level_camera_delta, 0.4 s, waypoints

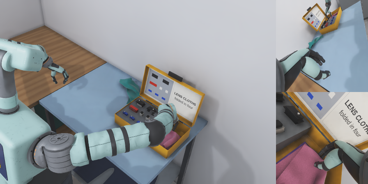R 220 1068 963, -6 100 -8, 65 10 75, 22, tips 13 22 105, 18 57 105, 3 57 106. L -365 998 1215, 1 100 -8, -99 0 -16, 29, tips 12 -19 104, 18 -60 105, 3 -60 105. Base. Camera 1910, 4 65 76, 100 -6 0

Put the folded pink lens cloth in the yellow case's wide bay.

R503496503506500495501t500500500i500500500m500500500 L500500500500500500501t500500500i500500500m500500500 B500500500
